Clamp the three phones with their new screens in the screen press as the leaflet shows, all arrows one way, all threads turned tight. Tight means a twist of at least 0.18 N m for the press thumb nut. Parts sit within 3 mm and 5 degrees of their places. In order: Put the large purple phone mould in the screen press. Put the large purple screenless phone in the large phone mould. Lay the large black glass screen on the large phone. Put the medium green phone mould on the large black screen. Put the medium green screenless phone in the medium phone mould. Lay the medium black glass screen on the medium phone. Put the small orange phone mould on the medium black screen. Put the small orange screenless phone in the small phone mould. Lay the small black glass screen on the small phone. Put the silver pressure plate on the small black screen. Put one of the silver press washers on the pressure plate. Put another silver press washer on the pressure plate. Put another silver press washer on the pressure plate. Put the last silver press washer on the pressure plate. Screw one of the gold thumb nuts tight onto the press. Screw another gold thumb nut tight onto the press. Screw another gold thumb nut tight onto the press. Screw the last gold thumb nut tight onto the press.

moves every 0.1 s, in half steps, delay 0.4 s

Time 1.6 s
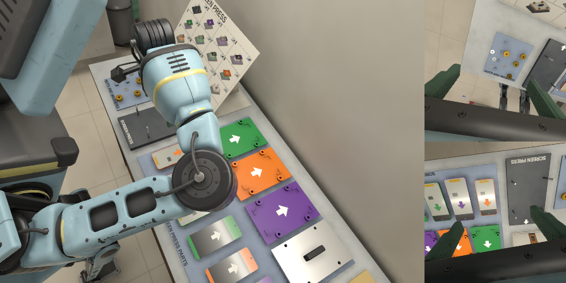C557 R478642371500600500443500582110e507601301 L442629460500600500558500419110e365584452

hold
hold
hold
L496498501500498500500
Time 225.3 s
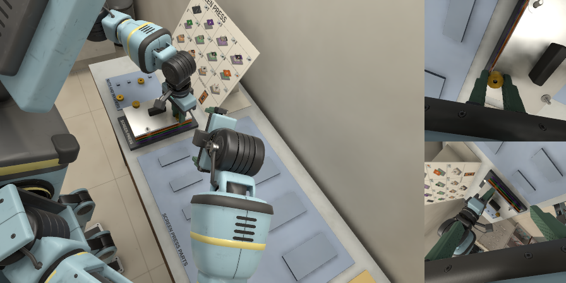C557 R507635344479573565480562424110e502621238 L488681392500600500442500581023e424625434

L501498502500564500500
L501498502500524500500
hold
hold
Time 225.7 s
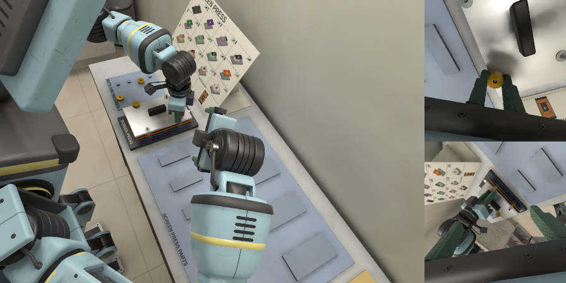C557 R507635344479573565480562424110e502621238 L488681392500600500517500599023e424625434

L501498502500500500510
L501498502500500500509
hold
L499500498500498500500
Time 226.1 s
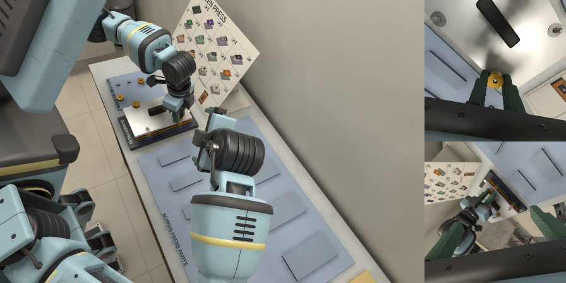C557 R506635344479573565480562424110e502621238 L488681392500600500544500590023e424625434

L499500498500474500500
L499500498500430500500
L500502500500398500500e502496499
L500502500500388500500
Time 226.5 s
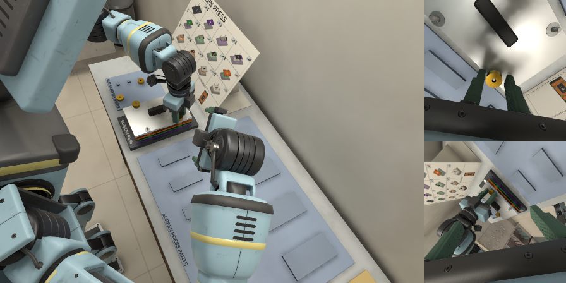C557 R507635345478573565480562424110e502621238 L488681392500600500545500589032e424625434

L500500500500388500500e502494499
L500500500500388500500
L500500500500386500500e499490498
L500498500499386498500
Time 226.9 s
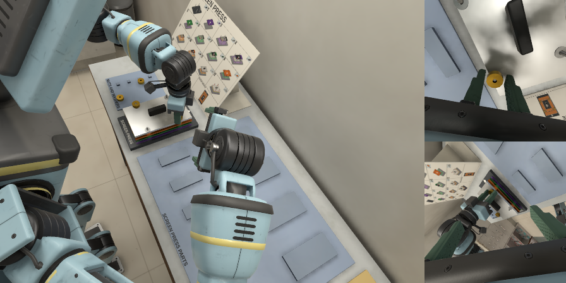C557 R507635345478573565480562424110e502621238 L488681392500600500502500600032e424625434

L500500500499388498500
L500504500498388501500e502496499
L500498500500388500500
L500498500500386500500
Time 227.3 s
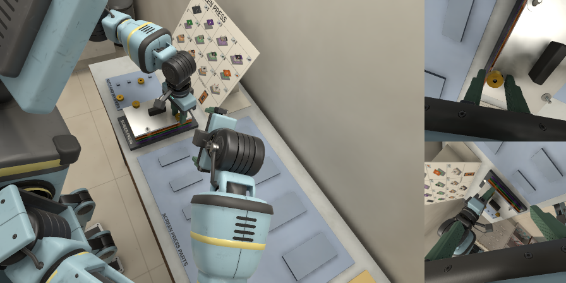C557 R507634345479573565480562424110e502620238 L488680392500600500420500560032e424623434

L500498500500386500500e500490497
L500502500498386501500
L502500499500388500500
L499504498500388500500e500496500
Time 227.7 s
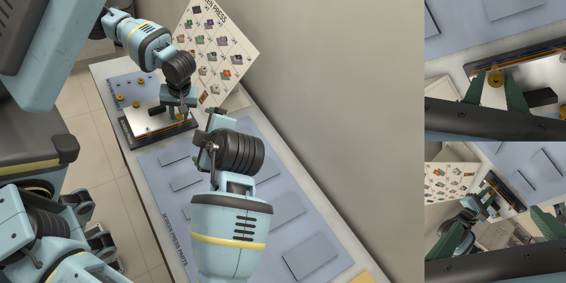C557 R507635344478573565479562424110e502621238 L488681392500600500402501482032e424623434

L500498500500388500500
L498498501500388500500e500492500
L500496500499386498500
L500502500499386498500e497488500
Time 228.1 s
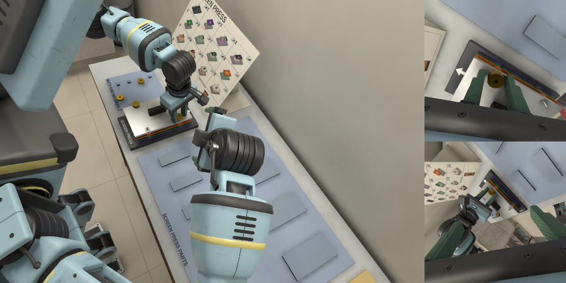C557 R507635345478573565480562424110e502620238 L488681392500600500439500420032e424622434

L501498502499386498500
L500500500498388501500
L499506498498388501500e499492498
L502500499500386500500
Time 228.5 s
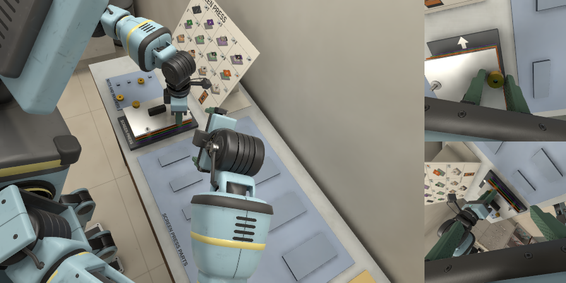C557 R506635344478573565479562424110e503622238 L488681392500600500518500402032e424620434

L500498500500386500500
L498500501500388500500e502488499
L501500502500412500500
L500500500500456500500
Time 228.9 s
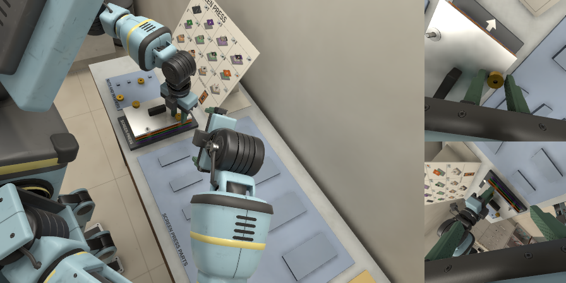C557 R507635345478573565480562424110e502620238 L488681392500600500585500448032e424618433

hold
hold
L500500500500500500494
hold
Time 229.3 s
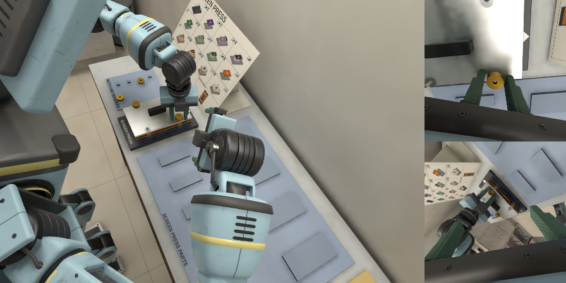C557 R506635344478573565479562424110e502621238 L488681392500600500598500522032e424616432

L500500500500500500494
hold
L500500500499500498494
hold
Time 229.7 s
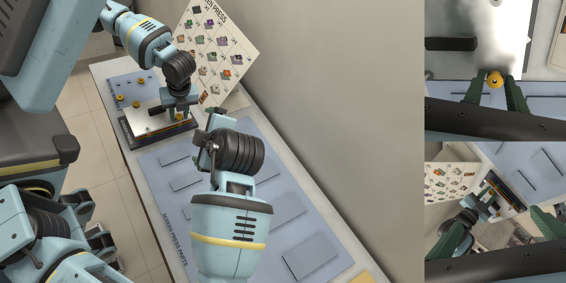C557 R507635345479573565480562424110e502621238 L488681392500600500596500527028e424615432

L500500500500526500500
L500500500500570500500e503504500
L500500500500602500500
L500500500500612500500
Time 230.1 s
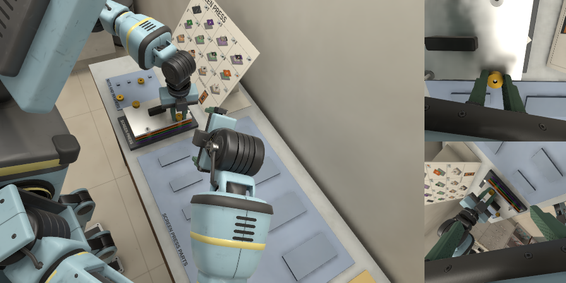C557 R507635345478573565480562424110e502621238 L488681392500600500596500527023e423615433

L500500500500612500500e500512503
L500500500502612499500
L500500500502614499500e498504501
Re500500500 L500500500500614500500
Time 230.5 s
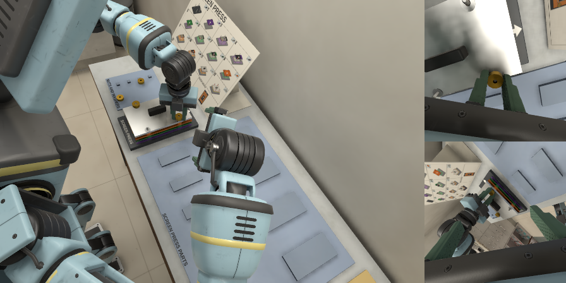C557 R507635345478573565479562424110e502621238 L488681392500600500596500474023e423618433

L500500500501612502500
L498500501503614500500e501510502
L498500501502614499500
L498500501500612500500e498500501
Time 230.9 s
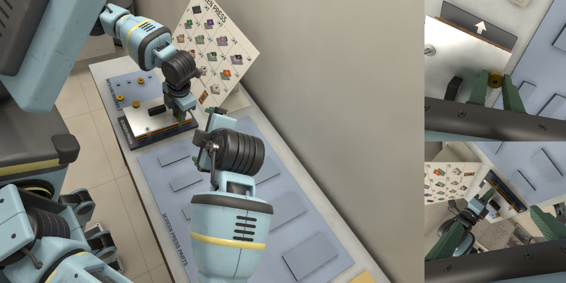C557 R507635344478573565480562424110e502620238 L488681392500600500554500416023e423619433

L498500501501612502500
L500500503503614500500
L500500503503614500500
L500500503502612499500e498500501
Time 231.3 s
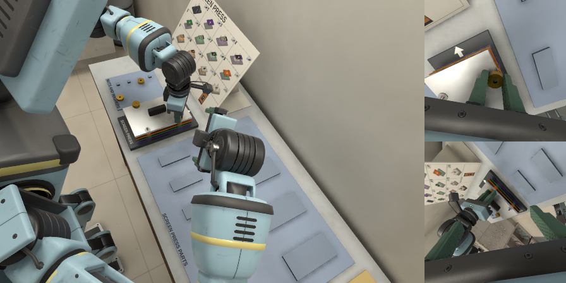C557 R507635344478573565479562424110e502621238 L488681392500600500474500404023e424621434

L500500503502612499500
L500500503502612499500
L500500503502612499500
L500500503502614499500e501502502
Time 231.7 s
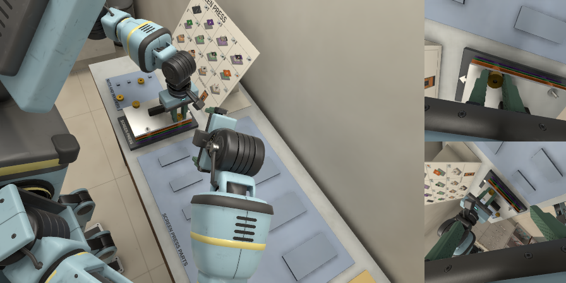C557 R507635344478573565480562424110e502621238 L488681391500600500411500455023e424623434

L500500503502614499500
L501500502502612499500e500500500
L501498502502614499500
L501498502502614499500
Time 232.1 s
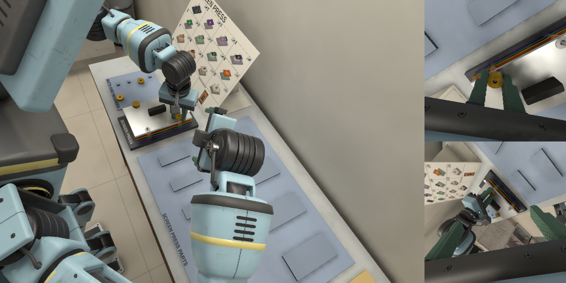C557 R507635344479573565480562424110e502621238 L488681391500600500411500546023e424624434

L501498502502612499500e500502500
L501498502502612499500
L501498502502588499500
L501498502500544500500
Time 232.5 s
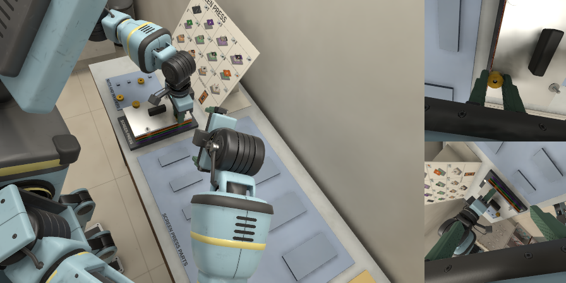C557 R506635345478573565480562424110e502621238 L488681392500600500475500597023e424625434

hold
hold
L501498502500500500510
L501498502500500500509
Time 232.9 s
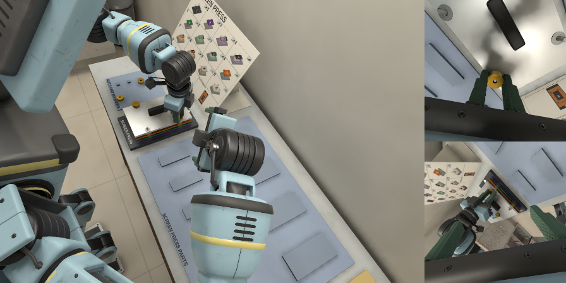C557 R507635345479573565480562424110e502621238 L488681392500600500539500592023e424626434

hold
hold
L500500497500492500500
L502500499500456500500e502494499
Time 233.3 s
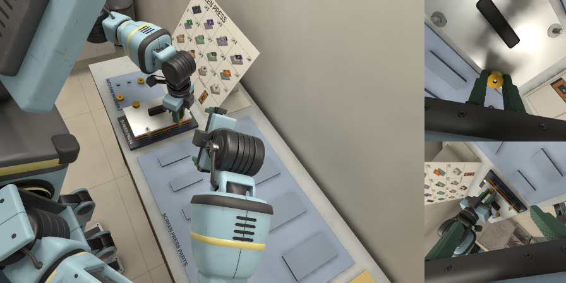C557 R506635344478573565480562424110e502621238 L488681392500600500544500590030e424626434

L500500500500418500500
L500500500500398500500e500494500
L500500500500394500500
L500502500500394500500e499492498
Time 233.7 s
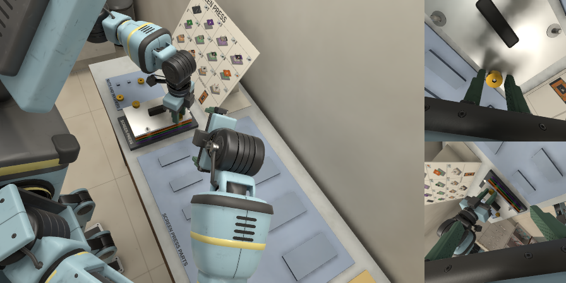C557 R507635345479573565480562424110e502621238 L488681392500600500539500592032e424625434

L499502498500394500500
L500500500500394500500
L499504498500394500500e498496501
L500498500500392500500
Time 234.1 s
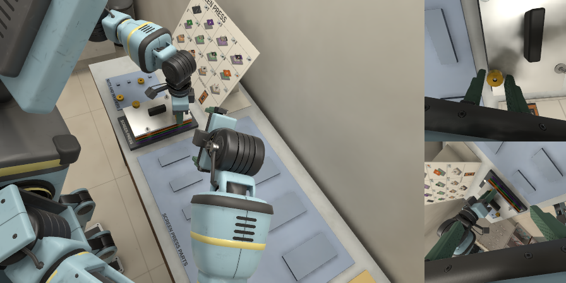C557 R507634345479573565480562424110e502621238 L488681392500600500476500597032e424625434

L500498500500394500500
L501498502500394500500e502496499
L500500500499394498500
L500500500499394498500e500492500
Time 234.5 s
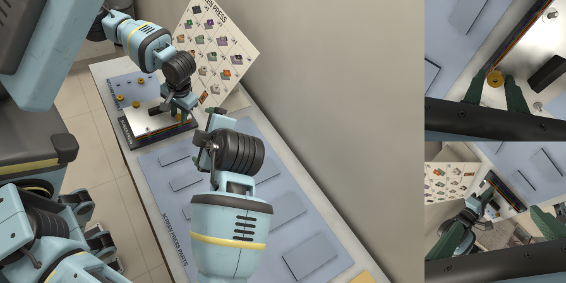C557 R507635345478573565480562424110e502621238 L488681392500600500410500543032e424623434

L500498500500394500500
L500500500498392501500e500488497
L500502500498394501500
L500500500500394500500
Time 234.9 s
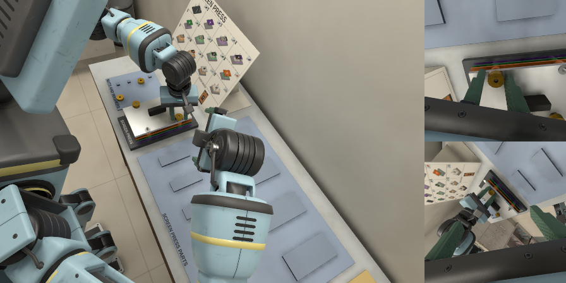C557 R507635345478573565479562424110e503622238 L488681392500600500403500475032e424623434

L499502498500394500500
L500500500500394500500e499488498
L500498500500394500500
L500498500499394498500
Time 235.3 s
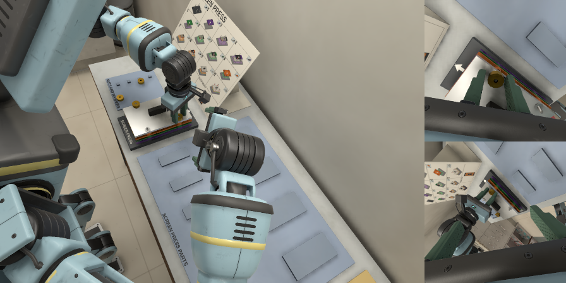C557 R507634345479573565480562424110e502621238 L488681392500600500449500414032e424621434

L500502500499394498500e498494501
L500500503500394500500
L500498500498394501500
L500500500500394500500e500490497
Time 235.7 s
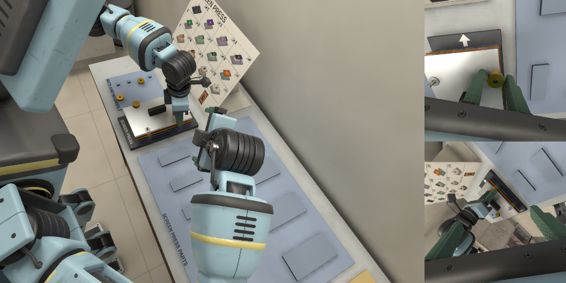C557 R507635345479573565480562424110e502621238 L488681392500600501534500406032e424619433

L500502500500394500500
L500500500500394500500e502488496
L500500500499400498500
L500498500499436498500
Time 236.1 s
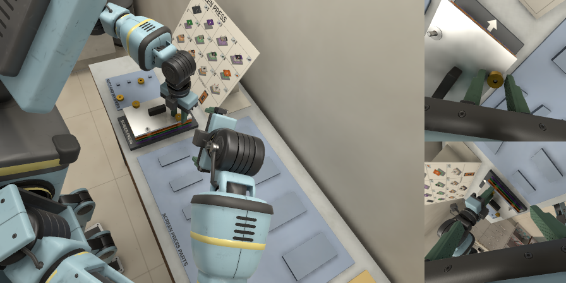C557 R507635344478573565479562424110e502621238 L488681392500600500586500449032e424618433

hold
L500500500
L500502500500500500494
hold
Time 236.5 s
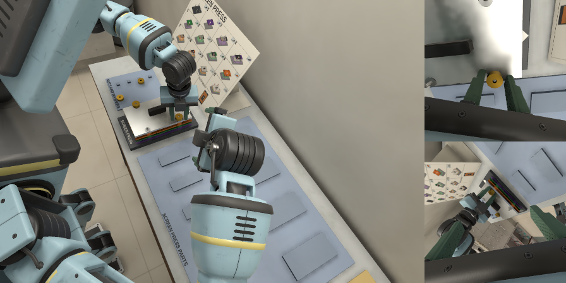C557 R507635344478573565479562424110e502621238 L488681392500600500597500524032e424616433

L500500500500500500494
hold
L500500500500500500494
hold
